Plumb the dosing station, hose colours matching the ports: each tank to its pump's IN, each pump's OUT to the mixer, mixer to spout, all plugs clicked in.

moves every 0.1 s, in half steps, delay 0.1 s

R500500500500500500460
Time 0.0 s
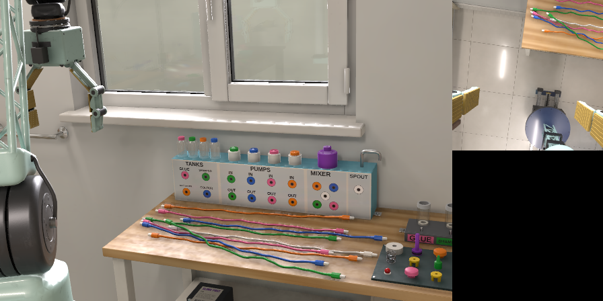C517 R396594608500600500592500461176e405439513

R516502508502504499460
R538502522503510498460
R564506535506514498460
R584510546509518496460
R594514553510522493460
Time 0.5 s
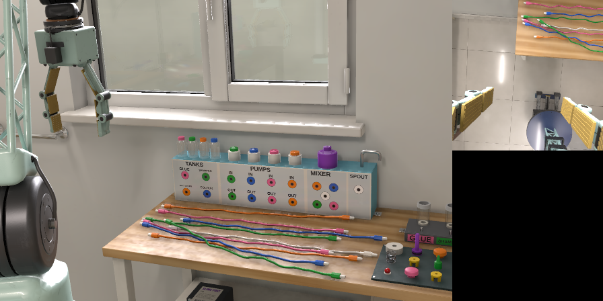C517 R406595613501600503588500453128e408440515

R595518555510524493460
R594524553511522492460
R595526551512522489468
R593528552511522488500
R592530555509522489500
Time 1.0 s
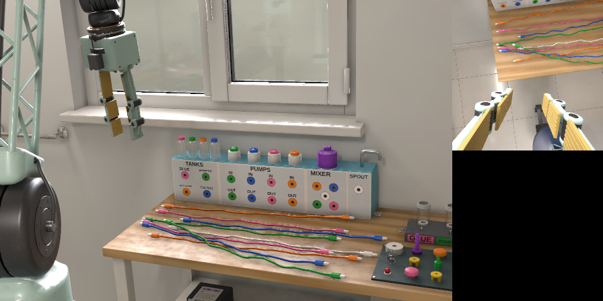C517 R432601628507599509576500435060e417445525

R591534553509522489500
R591536553511522488500
R589538553511520488500
R589538553511520488500
R589542553509522489500
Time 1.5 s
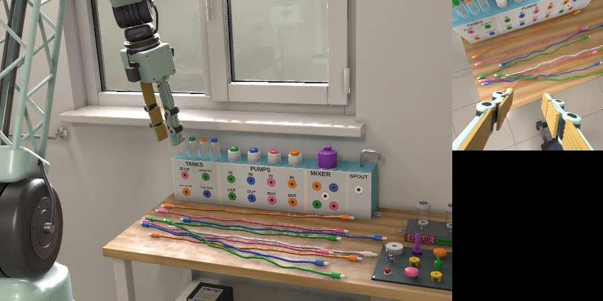C517 R457611642517598513562500421060e426453539

R589542553509522489500
R589544553508520487500
R587546551508520487500
R585548550508520487500
R586548552508520487500
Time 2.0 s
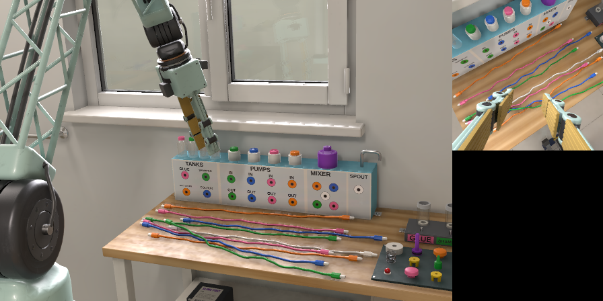C517 R481623656527595513545499410060e435466554

R583548552507518485500
R580548547507518485500
R565540540506516488500
R550528529506510491500
R529516516504506492500
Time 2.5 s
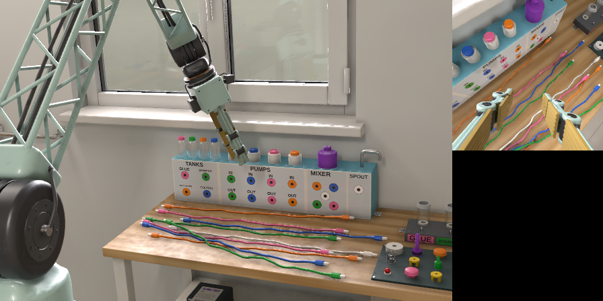C517 R502635668536593510529499404060e444483569

R510506507
hold
hold
R498500501502500499488
R504508509502508503500
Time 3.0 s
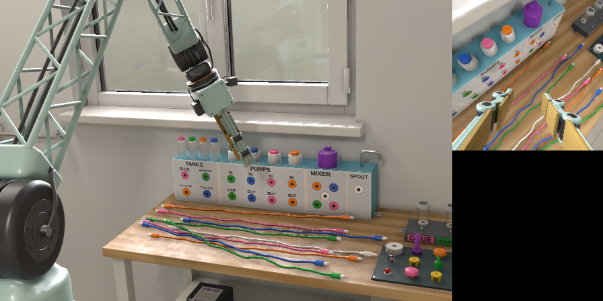C517 R504636670539591511527500404060e445486571

R508516519503516508500
R514532530505524511500
R515542536506530513500
R519550541509532513500
R520556539512532514500
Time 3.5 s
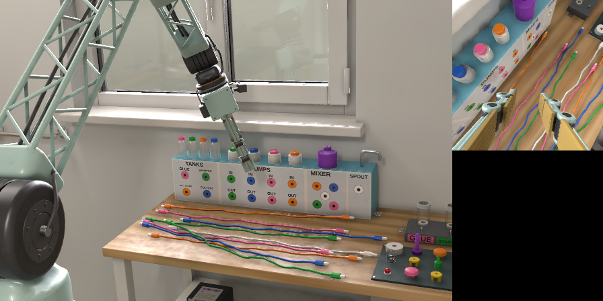C517 R507644677533594507506505400048e450495577

R521564537514530512500
R519572538514530512500
R518580536514530510500
R519580533513526508500
R515564524512518506500
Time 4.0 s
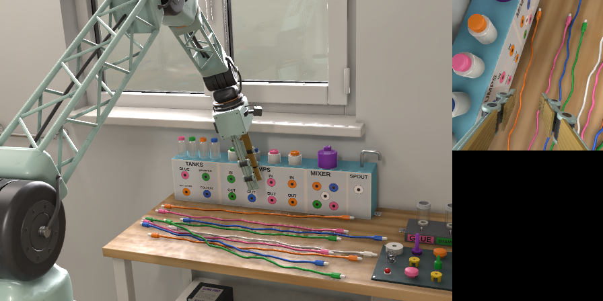C517 R512663687524597507475513404048e458514587

R509544516510512503500
R503518508
R500508503504500499500
hold
R500498500
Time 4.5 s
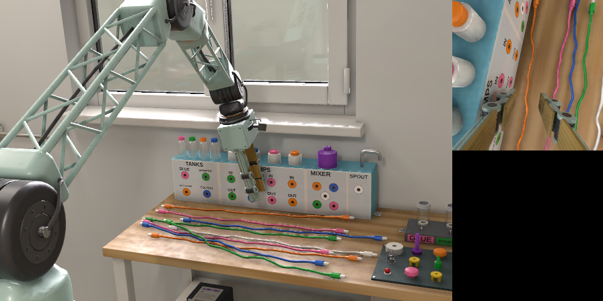C517 R514671690522597510467517407048e461523590

R502500499501500502466
R510510500500500507500
R520522501498500514500
R532540500498500521500
R536552502497498524500
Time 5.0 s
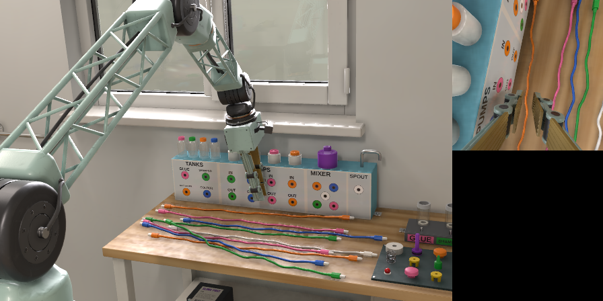C517 R516674690516598509466514407014e465526590

R530556504499498520500
R518550505501500512500
R508534501
R504526499501500502500
R507514485498500501500
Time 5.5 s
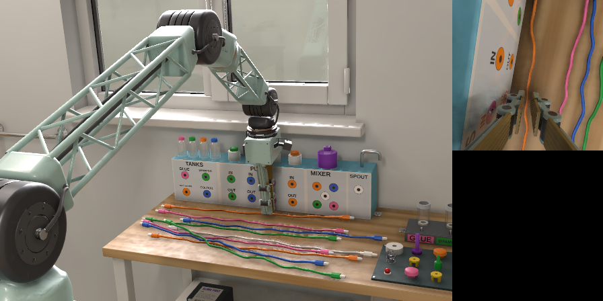C517 R522687691503600507465508407014e476542592

R515504472497502502508
R524500461495502503500
R534504459494502502500
R542504458494502502500
R545504463494502502500
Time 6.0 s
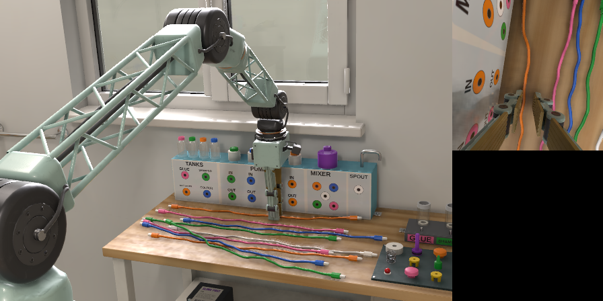C517 R528687682502600504464504407022e480541590

R549504465494502502500
R550506467
R551506469496502501500
R552506473
R555506474
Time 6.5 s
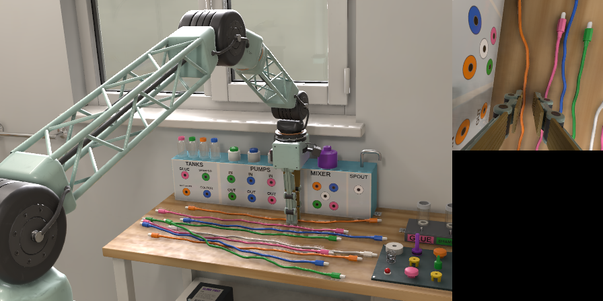C517 R541687674500600501462501407022e489543585

R555506474
R555506474
R556506475498500501500
R557504477
R555506478
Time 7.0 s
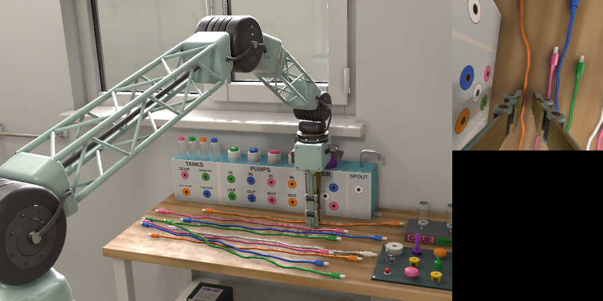C517 R556688667499600500462500407021e497546581

R551506479499498498500
R544502483499496498500
R530500494500484497500
R513500505502472499500
R503500508499480498500
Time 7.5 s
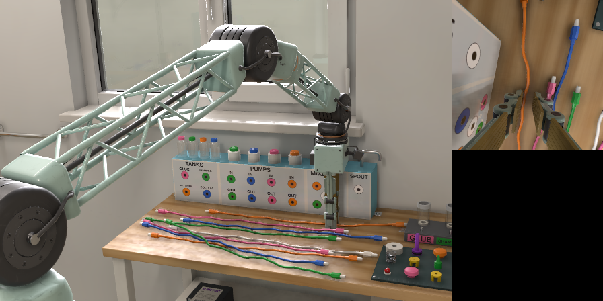C517 R567688663499600500471500404022e505551578

R502502503499494498500
hold
hold
R498500501500508500494
R500500500500516500500
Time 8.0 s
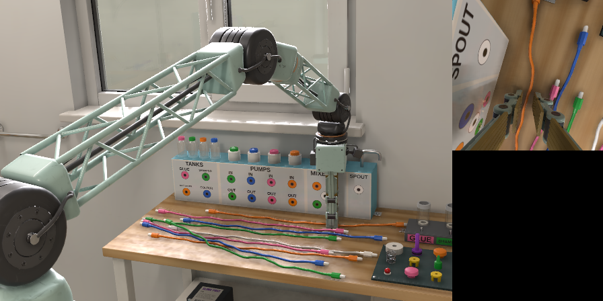C517 R567688664500600500476500403022e504552578

R501500502500520500500
R501500502500520500500
R500500503500512500500
hold
R500500500
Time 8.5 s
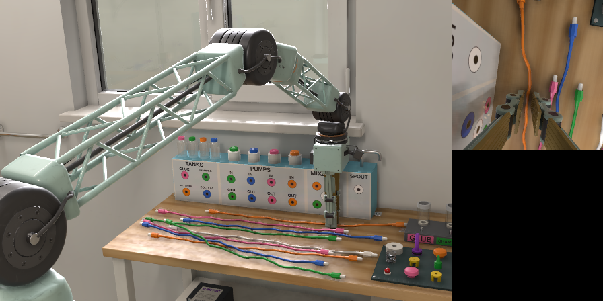C517 R567688664500600500462500408016e504553578

R500500500500500500484
hold
R500500500
hold
hold
hold
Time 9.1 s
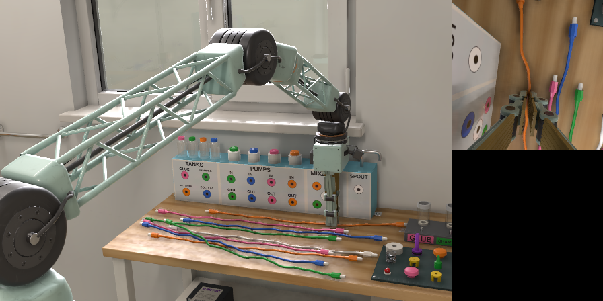C517 R567688664500600500462500408005e504553578

hold
R491496501500502500500
R480494502500504500500
R468494503500506500500
R460498506500508500500
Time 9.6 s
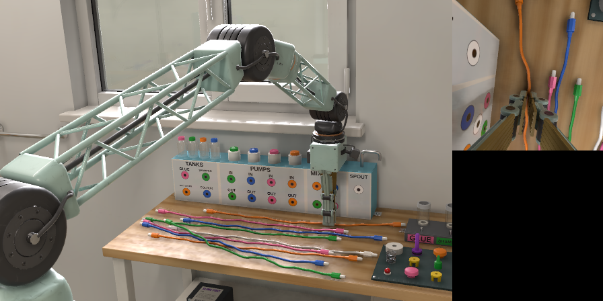C517 R564687664500600500460500408005e503551579

R460498506500508500500
R465500505500506500500
R473504504498504501500
R482502503498504501513
R493502500
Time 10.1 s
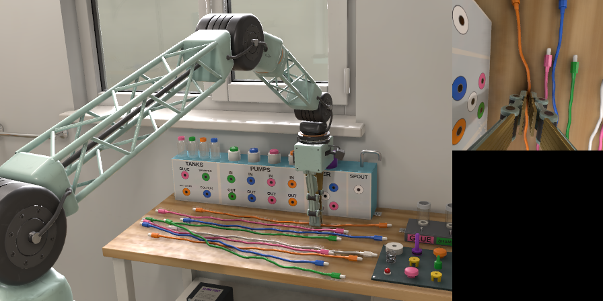C517 R555688666500600500454500411005e498545581

hold
R500500500
hold
hold
hold
R502482499500500500504
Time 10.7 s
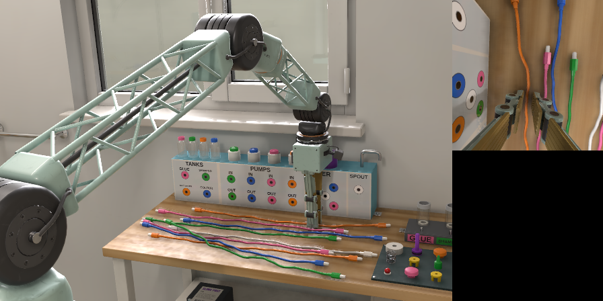C517 R554688666500600500454500411018e497545581

R504462495499498498500
R508440484498496494500
R514434471495494489538
R521440461491494484500
R523458457490492483500
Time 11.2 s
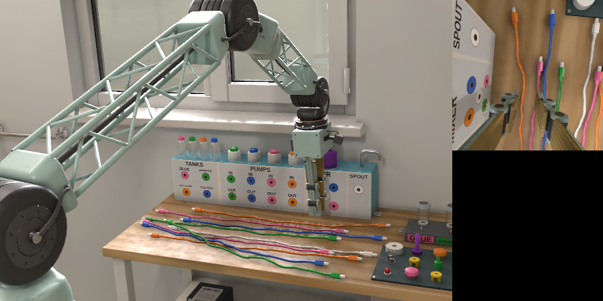C517 R557675661506600498457501410038e495534578

R519480465491492487500
R513490476493496490500
R506500488
hold
hold
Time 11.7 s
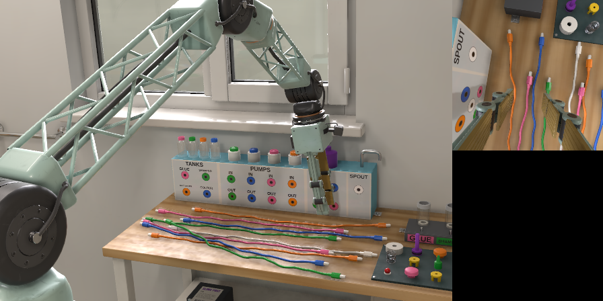C517 R560670654515599494461501408060e493525575

hold
R521510492499500498460
R544520483499500498460
R563536475500500500460
R569546473
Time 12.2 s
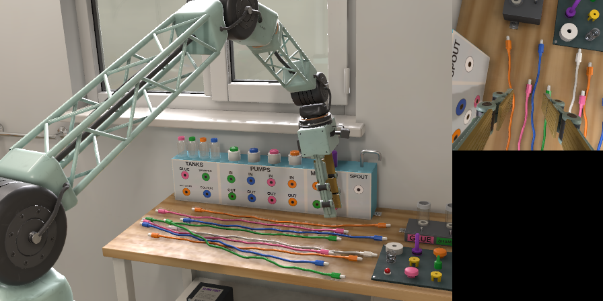C517 R567673652516598493461500408055e495527575

R563554478502500499460
R546554482
R526544492
R511532495500500497515
R503514498
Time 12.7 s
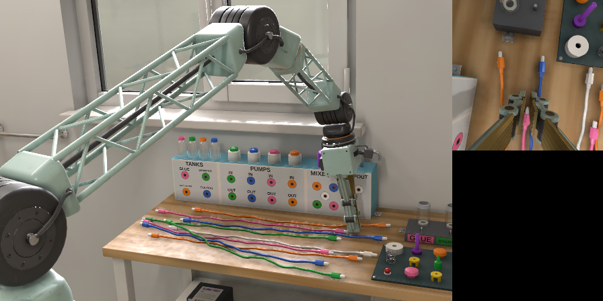C517 R580687647515599493461499408007e505540574

R498504497
hold
R493502497
R481502504
R465502513
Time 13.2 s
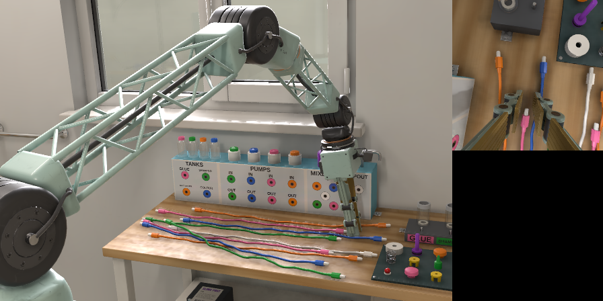C517 R579688647516598493461500408022e505540574

R457500518
R457500518
R464500515
R475500510
R491502504
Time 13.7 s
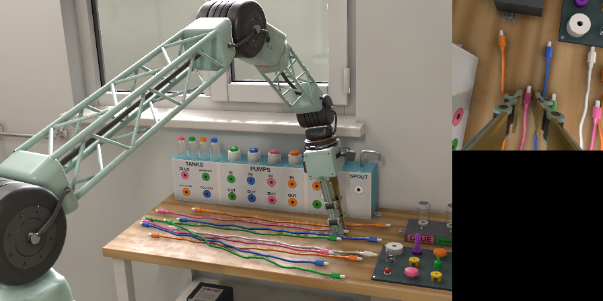C517 R568688651516598493461500408022e499537577

hold
R500500500
hold
R500500500500500500478
hold
hold
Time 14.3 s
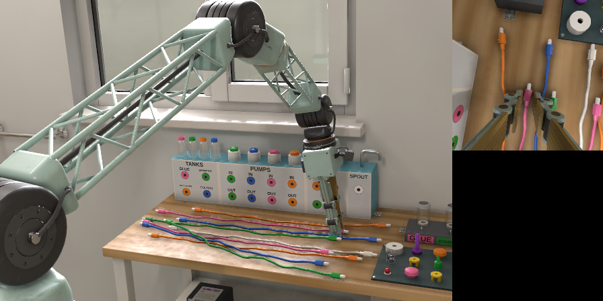C517 R568688651516598493461500408021e499537577

hold
hold
hold
R500496500
R500472500500498500500
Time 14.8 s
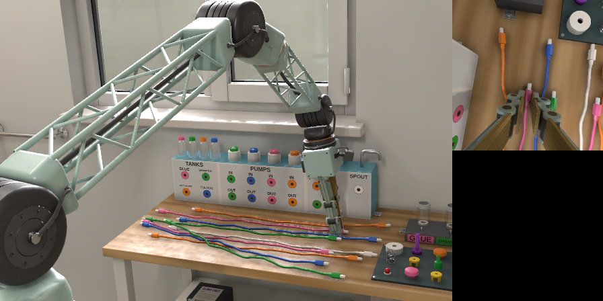C517 R568688651516598493461500408013e499537577

R500442503500496500500
R496412505501486502500
R496400508498476501500
R495406511498470501500
R495420513498466501500
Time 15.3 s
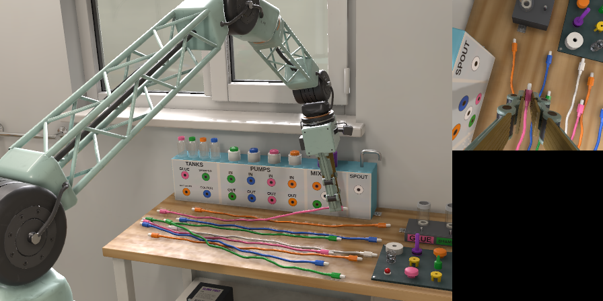C517 R567668653517598496474501403013e496525574

R495440511498464501500
R495450511498462501500
R496464512500462500500
R495468511500464500500
R497478510500464500500
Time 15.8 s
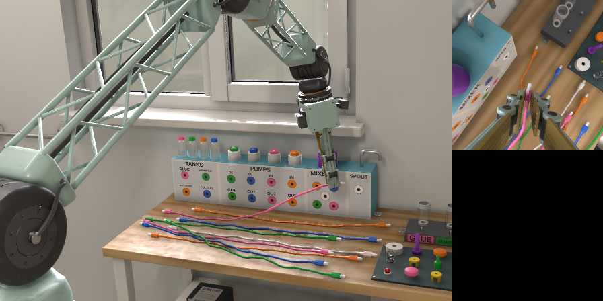C517 R566653656518598502509500400013e492514569

R500486510501462502500
R500492510501462502500
R499498508501464502500
R499506508500464500500
R499514508500462500500
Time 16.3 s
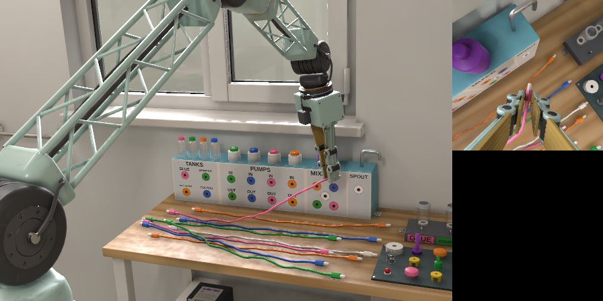C517 R565650658516598508544500410013e492510567

R500520510502462499500
R500526510503464500500
R499536513501464502500
R499546513500462500500
R500558514502462499500
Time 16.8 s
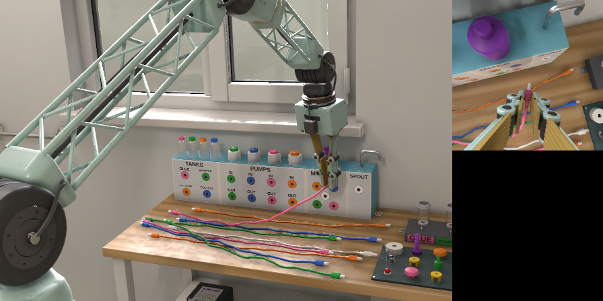C517 R565658662512599512573500432013e495514568

R501564519503464500500
R506574525503466500500
R506580530503470500500
R508564529503480498500
R507542524503490498500
